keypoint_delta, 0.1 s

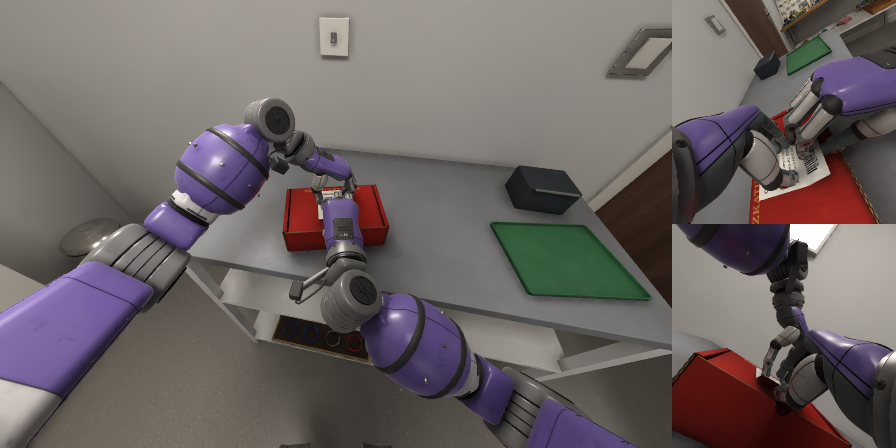R -6 353 346, -4 64 77, -3 -77 64, 12, tips 15 33 123, 21 60 125, 5 61 126, -13 61 122. L -4 358 393, 2 100 -1, -97 2 -25, 35, tips 15 -22 124, 21 -71 126, 4 -72 125, -12 -72 122. Base. Head 0 48. Camera 443, 0 74 67, 100 0 0

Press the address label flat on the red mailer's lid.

R500501500500506494500494504t500492502i500500500m500500500r500501500 L498513500507500501498499499t500498500i500501500m500500500 B500500500
